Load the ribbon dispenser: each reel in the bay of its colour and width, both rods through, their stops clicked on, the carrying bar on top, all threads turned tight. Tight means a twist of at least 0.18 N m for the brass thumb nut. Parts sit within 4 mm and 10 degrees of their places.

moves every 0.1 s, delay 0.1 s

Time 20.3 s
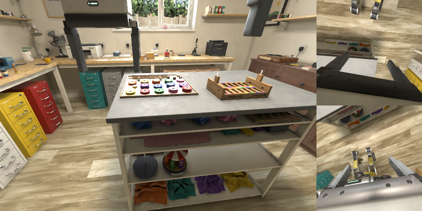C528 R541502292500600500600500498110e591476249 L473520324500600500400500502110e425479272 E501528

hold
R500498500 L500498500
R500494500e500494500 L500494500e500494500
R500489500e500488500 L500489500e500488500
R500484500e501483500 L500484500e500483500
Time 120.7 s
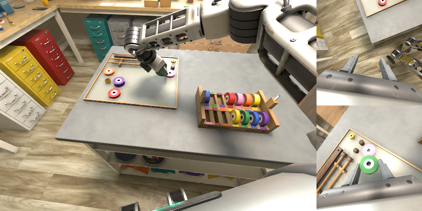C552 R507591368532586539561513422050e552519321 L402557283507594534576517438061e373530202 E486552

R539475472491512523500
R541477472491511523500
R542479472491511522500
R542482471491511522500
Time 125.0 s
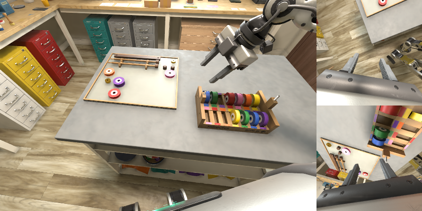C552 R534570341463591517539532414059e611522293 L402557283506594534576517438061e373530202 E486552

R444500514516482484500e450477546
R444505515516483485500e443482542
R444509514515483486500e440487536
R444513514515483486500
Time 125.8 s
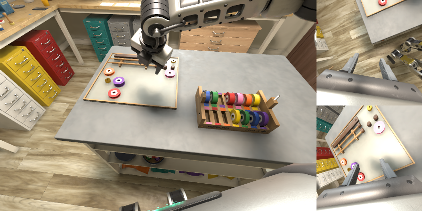C552 R485577354489586550589530467059e557513320 L403557283506594534576517438061e373530202 E486552

R448524514517481483500
R451525513518479482500
R457525512518480482500
R468522509512486488500
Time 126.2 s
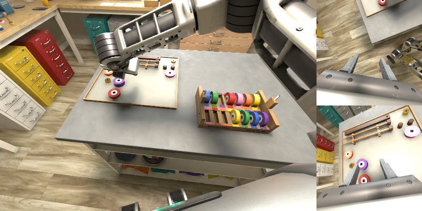C552 R462588360493572569600509501059e529520317 L403557283506594534576517438061e373530202 E486552

R479518505506493495500
R491511503
hold
hold
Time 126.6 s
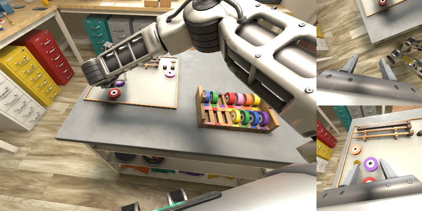C552 R454594362492567574599500511059e523524315 L403557283506594534576517438061e373530202 E486552

hold
hold
hold
hold
R500508505500500499500
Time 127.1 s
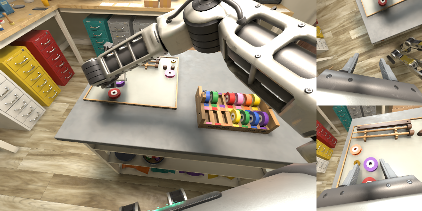C552 R454594362492567574599500511059e523524315 L403557283507594534576517438061e373530202 E486552

R500516510
R499518509
R499517506
R500515503
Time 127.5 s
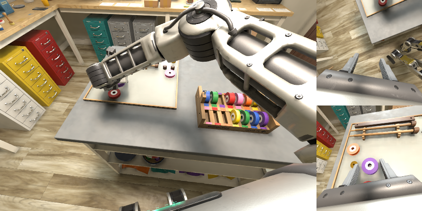C552 R454601365492567574599500511059e521530314 L402557283507594534576517438061e373530202 E486552

R500513501
R500507500
hold
hold
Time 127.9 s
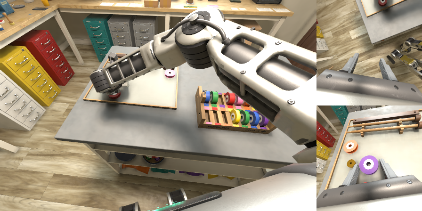C552 R454605365492567574599500511059e520532314 L403557283507594534576517438061e373530202 E486552

R500500500500500500488
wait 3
R500500500500500500495
hold
hold
R510490498498502502504
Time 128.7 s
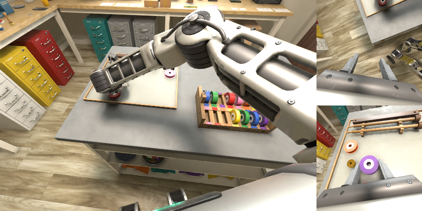C552 R454605365492567574599500511050e520532314 L403557283507594534576517438061e373530202 E486552

R521480495495505505500
R534476491489512511500
R544476487483518517500e552476514
R550476486482520518500e561478510
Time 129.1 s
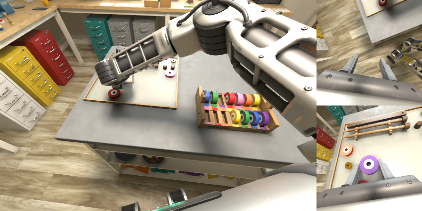C552 R463598363493572569600509501050e531525318 L403557283507594534576517438061e373530202 E486552

R552478485483519516500e563483504
R553480484484517515500e565488498
R554480485485516514500e568489491
R554482485486516514500
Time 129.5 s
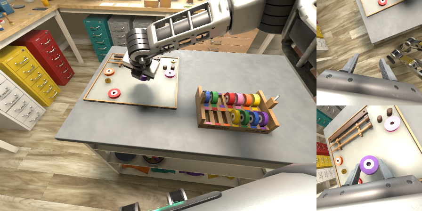C552 R489587356488587549588531465050e567516319 L403557283507594534576517438061e373531202 E486552

R554483484486515514500
R555485484486515513500
R556487485486515513500
R555488485485515514500
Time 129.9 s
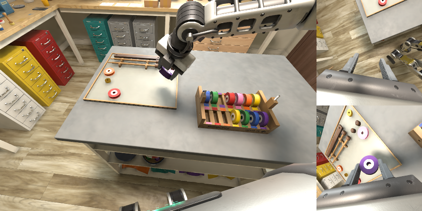C552 R510580350480591536572538443050e589516311 L403557283507594534576517438061e373530202 E486552

R555491484485516514500
R556494484485517515500
R556498485484517516500
R554505485482519517500
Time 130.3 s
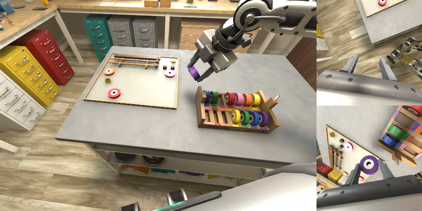C552 R537575342464591520543535417050e617525285 L403557283507594534576517438061e373530202 E486552

R551512485481520518500
R542522488480521519500
R532530491480521519500
R519531495484518515500
